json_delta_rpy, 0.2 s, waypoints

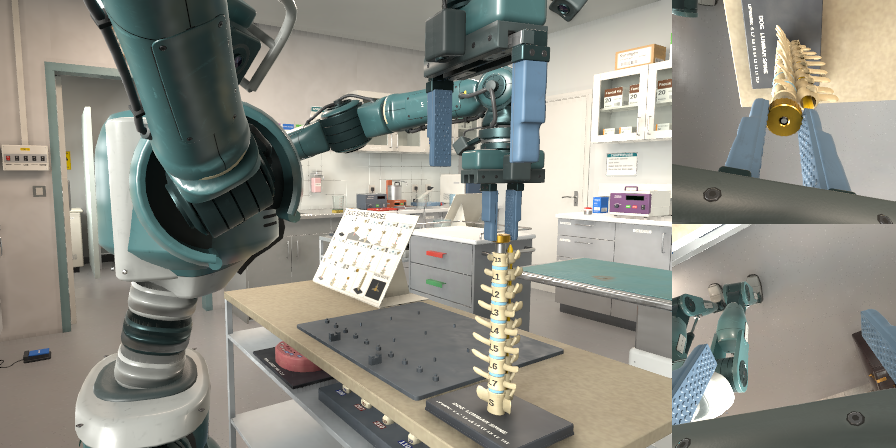R 257 -384 1255, 0 0 -100, 0 -100 0, 110. L 461 -163 1150, 0 0 -100, 100 -8 0, 24. Base. Camera 3 -739 1233, 32 94 -10, 95 -32 -1

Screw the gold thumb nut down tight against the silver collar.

{"right": {"position": {"x": 0.4, "y": -0.1, "z": 0.1}}, "left": {"position": {"x": 0.8, "y": 0.5, "z": 0.0}, "rotation": {"roll": 0.0, "pitch": -0.1, "yaw": 0.0}, "grip": 0.16}}
